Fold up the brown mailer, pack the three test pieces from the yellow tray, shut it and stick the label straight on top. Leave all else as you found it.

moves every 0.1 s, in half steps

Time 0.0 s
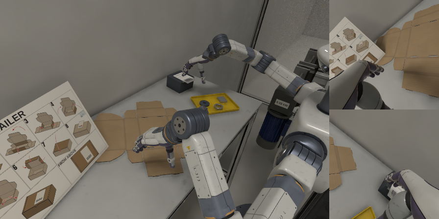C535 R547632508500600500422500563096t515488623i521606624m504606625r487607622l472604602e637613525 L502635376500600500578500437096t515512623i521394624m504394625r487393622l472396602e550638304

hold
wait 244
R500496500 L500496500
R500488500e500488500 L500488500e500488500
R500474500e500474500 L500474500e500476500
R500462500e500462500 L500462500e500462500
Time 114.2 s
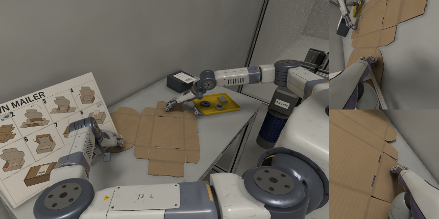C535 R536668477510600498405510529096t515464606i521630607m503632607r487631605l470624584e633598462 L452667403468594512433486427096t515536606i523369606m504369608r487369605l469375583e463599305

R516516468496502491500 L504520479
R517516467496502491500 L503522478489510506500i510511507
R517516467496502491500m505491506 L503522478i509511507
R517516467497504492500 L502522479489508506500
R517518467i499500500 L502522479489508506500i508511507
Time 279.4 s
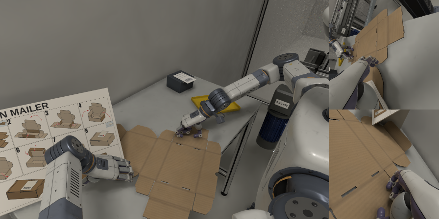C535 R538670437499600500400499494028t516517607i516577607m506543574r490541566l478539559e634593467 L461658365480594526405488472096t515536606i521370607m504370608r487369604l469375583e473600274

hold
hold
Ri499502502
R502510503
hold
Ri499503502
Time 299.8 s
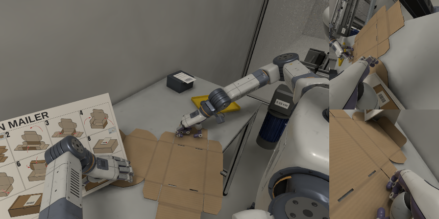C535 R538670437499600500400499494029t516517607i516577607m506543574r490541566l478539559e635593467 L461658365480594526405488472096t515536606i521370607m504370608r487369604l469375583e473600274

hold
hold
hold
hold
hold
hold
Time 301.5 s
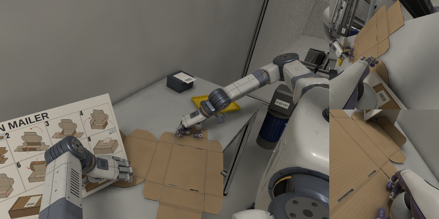C535 R537670437499600500400499495028t516517607i516577607m506543574r490541566l478539559e635593467 L461658365480594526405488472096t515536606i521370607m504370608r487369604l469375583e473600274

Rt501500500
hold
hold
hold
hold
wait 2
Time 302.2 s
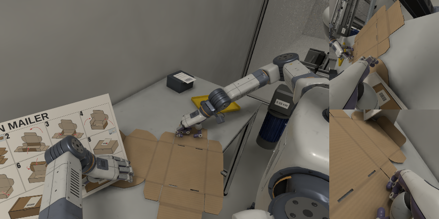C535 R537670437499600500400499494028t516517607i516577607m506543574r490541566l478539559e635593467 L461658365480594526405488472096t515536606i521370607m504370608r487369604l469375583e473600274

hold
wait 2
Ri500502502
hold
hold
Rt499500500
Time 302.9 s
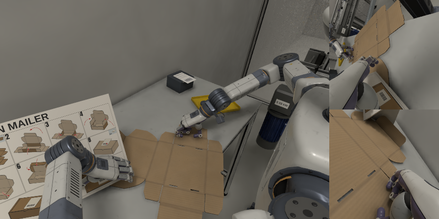C535 R538670437499600500400499495028t516517607i516577607m506543574r490541566l478539559e635593467 L461658365480594526405488472096t515536606i521370607m504370608r487369604l469375583e473600274

hold
Ri499502502
hold
Rt500499501
hold
hold
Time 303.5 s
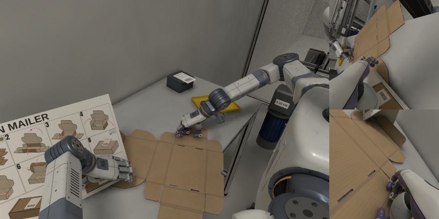C535 R537670437499600500400499495029t516517607i516577608m506543574r490541566l478539559e635593467 L461658365480594526405488472096t515536606i521370607m504370608r487369604l469375583e473600274

hold
Rt500499500
hold
hold
Ri499501502
Ri500501502
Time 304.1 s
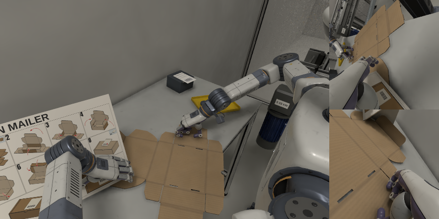C535 R537670437499600500400499495029t516516607i516577608m506543574r490541566l478539559e635593467 L461658365480594526405488472096t515536606i521370607m504370608r487369604l469375583e473600274

hold
hold
Rt501500500
hold
hold
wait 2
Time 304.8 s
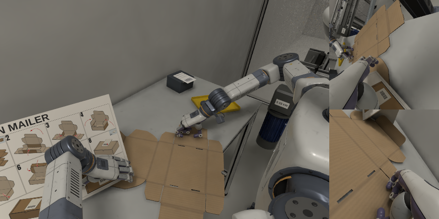C535 R537670437499600500400499494029t516517607i516577608m506543574r490541566l478539559e635593467 L461658365480594526405488472096t515536606i521370607m504370608r487369604l469375583e473600274

Rt500501500
hold
hold
hold
Ri499503502
Rt500499500
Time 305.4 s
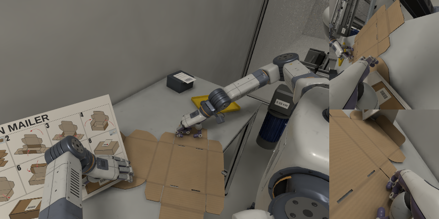C535 R537670437499600500400499494028t516518607i516577607m506543574r490541566l478539559e635593467 L461658365480594526405488472096t515536606i521370607m504370608r487369604l469375583e473600274

hold
hold
hold
hold
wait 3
Ri499501501
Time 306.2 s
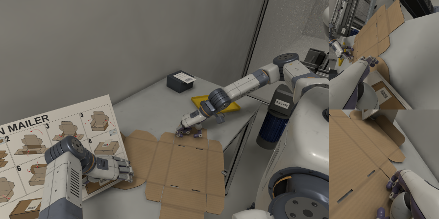C535 R537670437499600500400499494029t516517607i516578608m506543574r490541566l478539559e635593467 L461658365480594526405488472096t515536606i521370607m504370608r487369604l469375583e473600274

hold
hold
Rt499500500
hold
Ri499501502
hold
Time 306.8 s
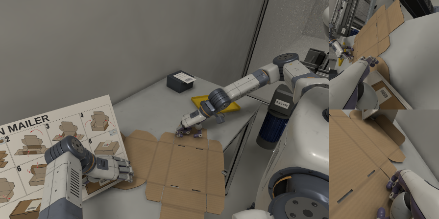C535 R538670437499600500400499495028t516517607i516577607m506543574r490541566l478539559e634593467 L461658365480594526405488472096t515536606i521370607m504370608r487369604l469375583e473600274

hold
Rt500499500
hold
R503512500 L506506501500490500500
R503516500t501500500 L519516498500472500500e505496474
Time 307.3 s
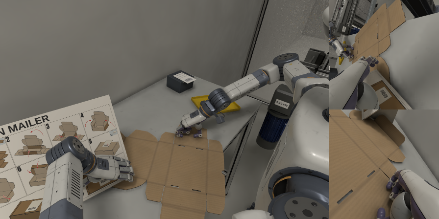C535 R537670437499600500400499495028t515517607i516577607m506543574r490541566l478539559e634593467 L462659366479594525406488468096t515536606i521370607m504370608r487369604l469375583e473600274

R503518500 L526526495500460500500
L524528495500460500500
Rt501499500 L518528497500470500500
R502518503 L508526501
L501526502
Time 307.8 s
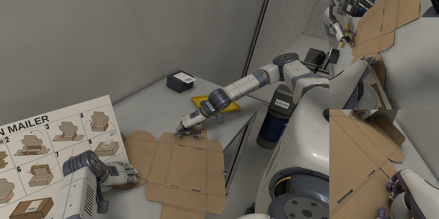C535 R537670437499600500400499494028t516517606i516577607m506543574r490541566l478539559e634593467 L467665364473594519417487446096t515536606i521370607m504370608r487369604l469375583e475600267

L498524501
R504518502 L498524501
Rt501498501i499502503 L498526501
L498528501
Li502502502
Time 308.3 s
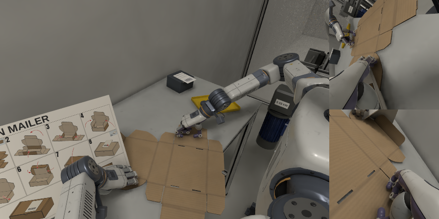C535 R537670437498600500400498495028t516517607i516576607m506543574r490541566l478539559e634593467 L467668364476594522416491446096t515536606i519368604m503369607r487369604l469375583e475603267

Li503503503
Ri499503502 Li504504504
hold
Rt502498500 Li505505505
R501520504i499504502 L499520506i505506505m502501502
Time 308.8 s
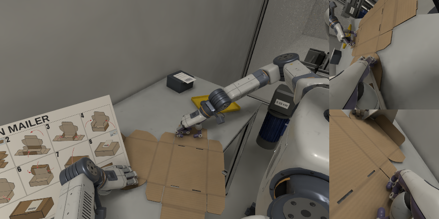C535 R537670437498600500400499495028t516517607i516576607m506543574r490541566l478539559e634593467 L467668364477595523416492446096t515536606i519368605m503369607r487369604l469375583e475603267

R496520515 L497520512492498506500
R490520527499498496500 L496520521492496509500i505507505m501502502
R486520538500496497500i499504503 L493520528492494509500i504507505
R483520543 L491522532492494509500
R484520545499498498500t498499500 L489522531492494509500i501508506
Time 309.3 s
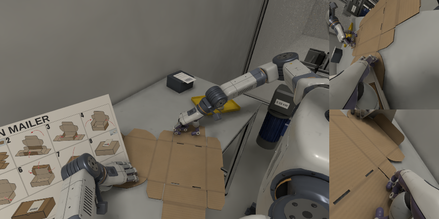C535 R535670442499600500400499492029t519516607i516576608m506543574r490541566l478539559e633593468 L466668368478595522417493445096t515536606i525367605m505369608r488369604l469375583e474604270

R484520542499496496500i499504503 L486522531i499509507
R484522542t497500500 L486522531493492510500i498510507m499502501
R483522543500496497500t497500500 L486522531
R484522542i499505503 L486522531492492509500i497511508e493492530
R483522540500498497500 L486522531492492509500i497512508m499502501
